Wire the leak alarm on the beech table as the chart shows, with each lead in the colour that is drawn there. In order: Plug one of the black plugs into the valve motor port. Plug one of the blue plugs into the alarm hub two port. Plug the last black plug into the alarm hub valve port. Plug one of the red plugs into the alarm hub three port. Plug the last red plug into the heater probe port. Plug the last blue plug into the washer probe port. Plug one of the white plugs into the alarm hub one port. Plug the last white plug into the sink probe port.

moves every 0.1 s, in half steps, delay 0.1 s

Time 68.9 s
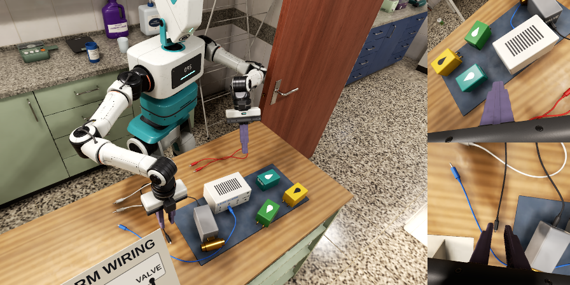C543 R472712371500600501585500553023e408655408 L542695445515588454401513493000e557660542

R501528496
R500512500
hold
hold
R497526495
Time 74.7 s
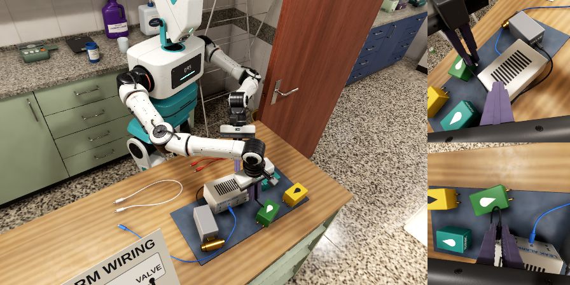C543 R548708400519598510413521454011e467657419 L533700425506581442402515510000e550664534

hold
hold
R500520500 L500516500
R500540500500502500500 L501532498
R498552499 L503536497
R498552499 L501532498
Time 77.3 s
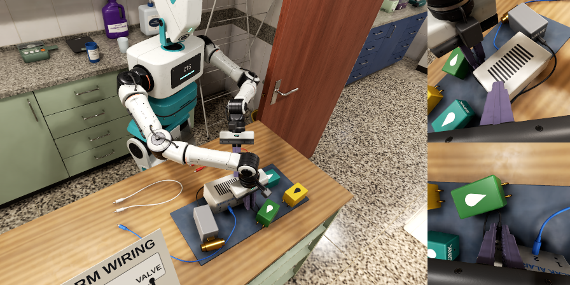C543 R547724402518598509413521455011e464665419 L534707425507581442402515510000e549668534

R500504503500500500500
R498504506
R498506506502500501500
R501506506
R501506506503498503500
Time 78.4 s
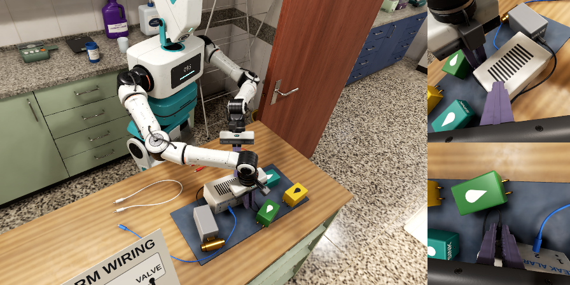C543 R546724403519598509413520455011e462666418 L534707425507581442402515510000e550668534

R497506516506498502500
R497508519507496504500
R496508520
R499508517
R499508517507498504500
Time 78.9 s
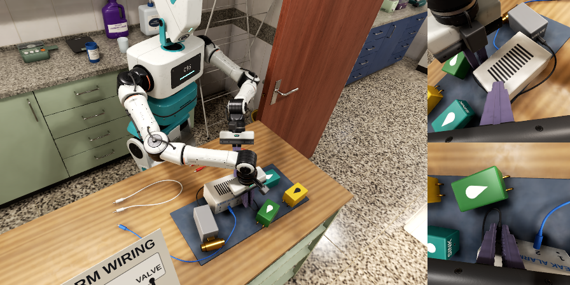C543 R546724405518598509413521454011e461666418 L534707425507581442402515510000e550667534

hold
hold
hold
R502504507502498501500
R501502498498500499500
R504502495
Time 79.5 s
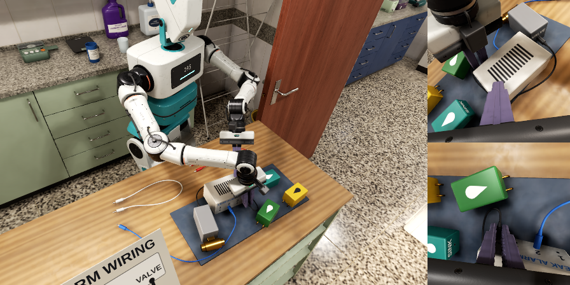C543 R546724405518598510413520455011e462666418 L534707425507581442402515510000e550667534

R504502493500500500500
hold
hold
R502504501502500501500
R499504507
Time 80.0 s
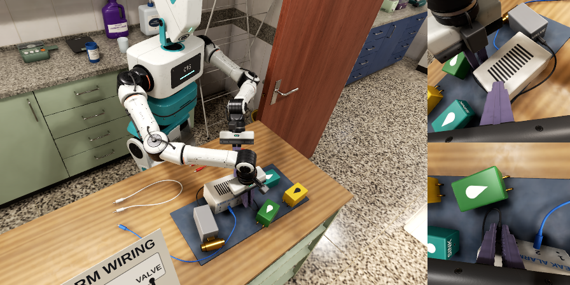C543 R546724405518598509413521455011e461666418 L534707425507581442402515510000e549668534

R501504508504498501500
R499504507504498501500 L506540502
R500504503 L504520501504500501500
R501504498502500501500 L500500500500500500500
L500494500
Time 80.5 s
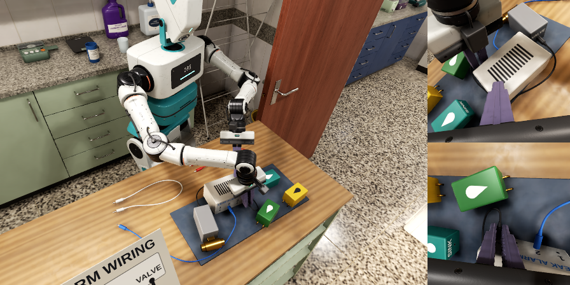C543 R546724405519598509413521455011e461666417 L534707424506582442402514510000e550667534

R503502497
hold
hold
R501502498498500499512 L503478500
R501498498 L506454502502498501500
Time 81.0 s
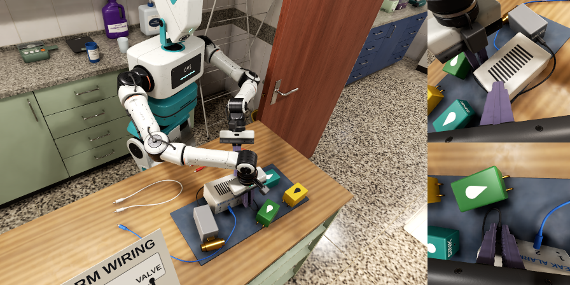C543 R546724405518598510413520455011e462666418 L534706425507582442402515510000e550667534

R498480496 L521434515504490501500
R495454493498500499500 L540422531509482502500
R491430492494490498500 L553418542510478503500
R491418489487478494500 L562420547512474505500
R490438487474458491500 L567422548510472503500
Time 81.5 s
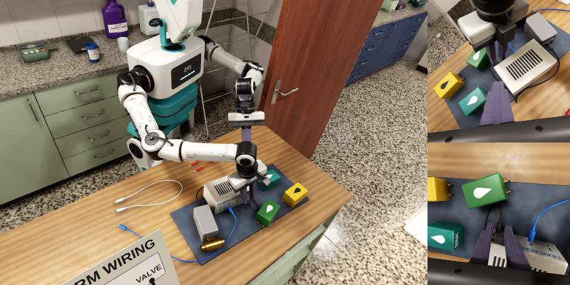C543 R544713403519598507416520449023e460662416 L543686432513585449401512496000e552656535

R492468485464440490500 L567422548509472502500
R492482485457432493500 L565424547507470501500
R492482488454432496500 L564424545507470501500e499452507
R491482492456432500500 L561428546506474499500
R486484498456432503500 L555434541504476498500
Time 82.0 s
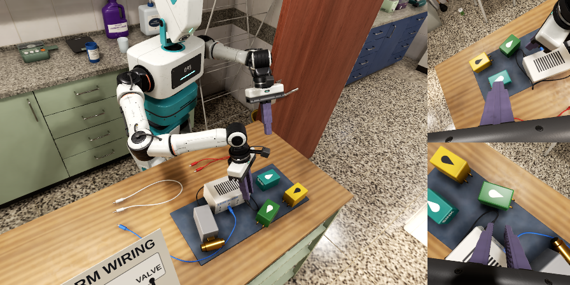C543 R542703400529595485460497408023e451658412 L561665445523589460405511471000e554641538

R478486508457432508500 L542450530501480498500
R472488518460432514500 L529466519501488498500
R463492535463430519500 L515484510501494498500
R452496551468432523500
R437502572483440527500
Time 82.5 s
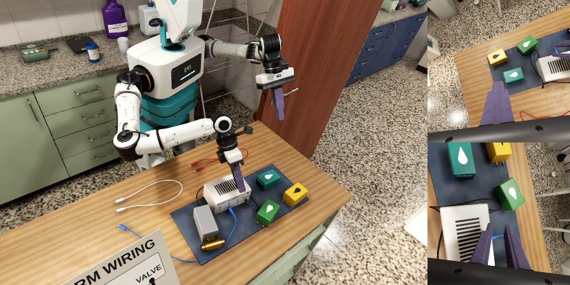C543 R534700405534589470526460412023e440656408 L569655451528589464410512459000e554633540

R424508591496450530500
R418514601508466530500
R419518607517484530500e503492500
R419520607525498529500e507494501
R420524605530508530500
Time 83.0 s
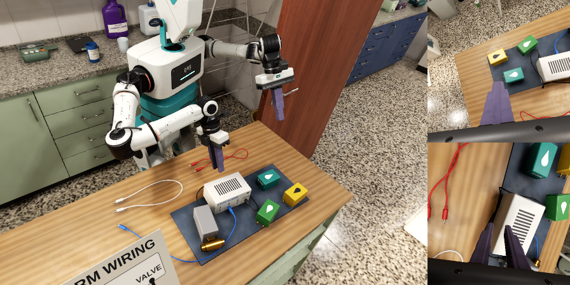C543 R516702428522595480561470427023e435654407 L569655451529589464410513459000e554633540

R429538594528512529500
R443552578522512524500
R466554547514510514500
R485546521508504506500
R496526507
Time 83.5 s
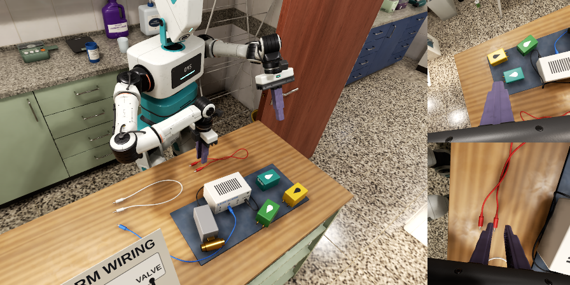C543 R499714450501600499559499419023e437658408 L569655451529589464410513459000e554633540

hold
hold
R500500500
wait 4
R499498502
hold
R499498502
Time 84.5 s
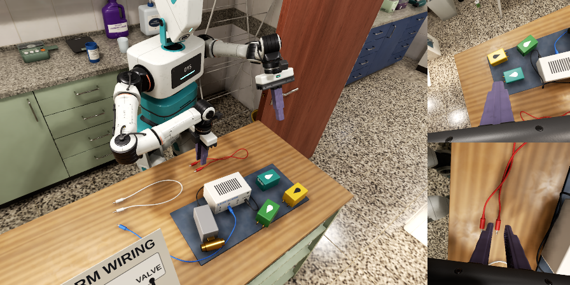C543 R498716451500600500559500419023e437660408 L569655451529589464410513459000e554633540

hold
hold
R498526499
R498550499500498500500
R497554500500496500500
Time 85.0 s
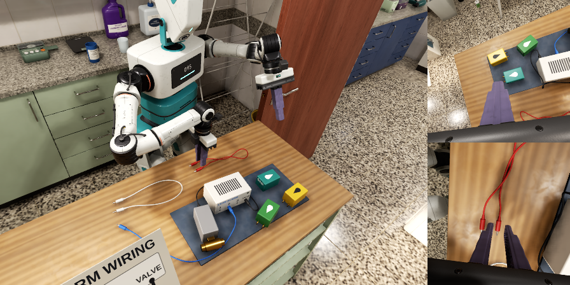C543 R498720451500600500559500419023e437661408 L569655451529589464410513459000e554633540

R500544500
R500536500
R500528500
R500516500
hold
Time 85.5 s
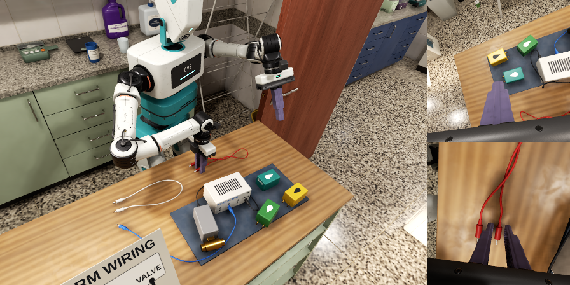C543 R498730450500600500560500420023e435666409 L569655451529589464410513459000e554633540

hold
R499502502500500500477
hold
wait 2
R501504498
hold
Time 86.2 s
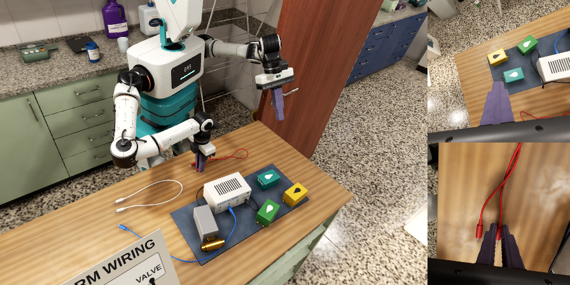C543 R498730451500600499560500420011e435666409 L569655451529589464410513459000e554633540

R503488500
R507462504
R508442506
R508440506
R505458504
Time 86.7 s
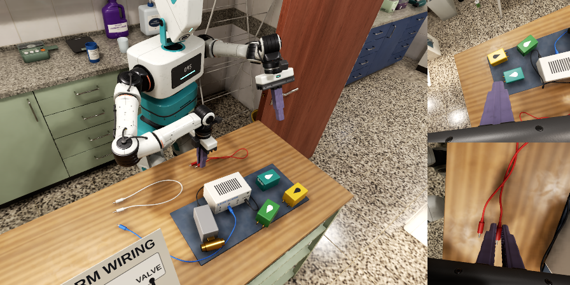C543 R499721451500600500560500420011e437663409 L569655451529589464410513459000e554633540

R503482500
hold
R500500500
hold
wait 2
R513482485497512495500
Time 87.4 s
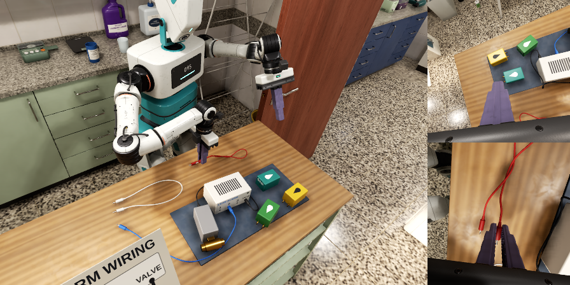C543 R499717452500600500560500420011e439661409 L569655451529589464410513459000e554633540

R525460466493528486500
R539440447492544478500e478470492
R551428430493554471500e477466494 L497502497
R560426419497564469500 L485514490500506500500
R562434414500570469500 L471530478499512502500
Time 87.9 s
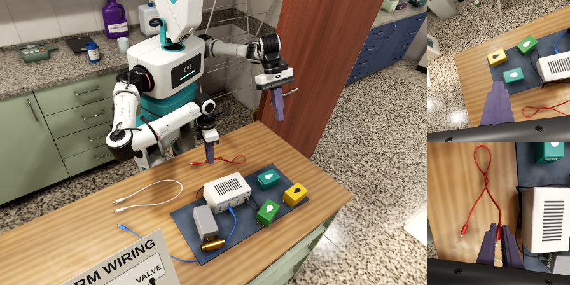C543 R509703439517598492526487404011e435655407 L569655451528589464409513460000e554633540

R563452409505572473500 L453546466499518502500
R564472408511572478500 L437558457497522500500
R563494409520572485500 L427566450497526500500
R559510414526572491500 L426570448494528501500
R555522418532570496500 L424570447493528499500
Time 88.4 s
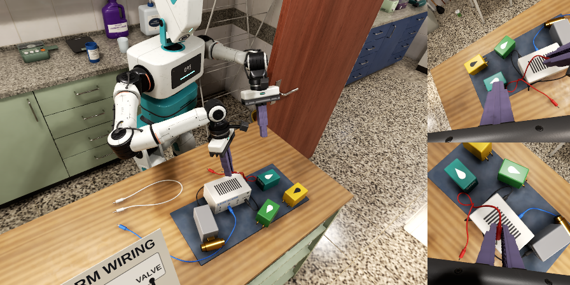C543 R526695414527596488457500410011e437654408 L553670440520588457403512478000e553641536

R553528424536566501500 L424570447493528499500
R547532435536556507500 L429564451491526498500
R541532445532548508500 L435560456490522497500e484548484
R529536462523536506500 L438558459490522497500e483548486
R514542480512520505500 L442562460491520498500
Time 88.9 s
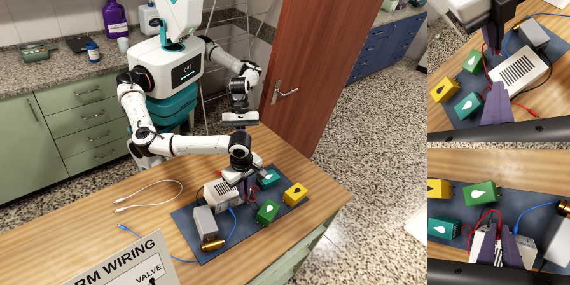C543 R539702396520598507416520449011e454654413 L534688426511584447401514501000e549654530

R504534493503508503500 L458556470491516498500
R501516498 L477546484
L493528496
L498512499
R500500500
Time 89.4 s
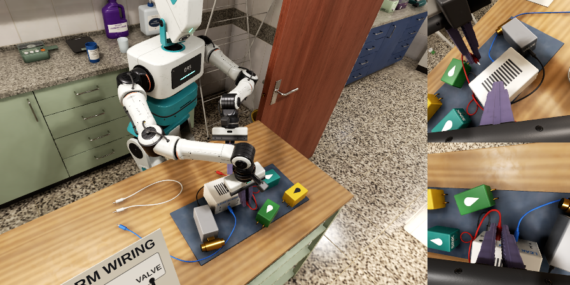C543 R540708395519598509413520455011e458656415 L526700421507581442402515510000e545662528

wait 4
L502498501
hold
hold
R500502500 L500502500
R500518500 L500516500
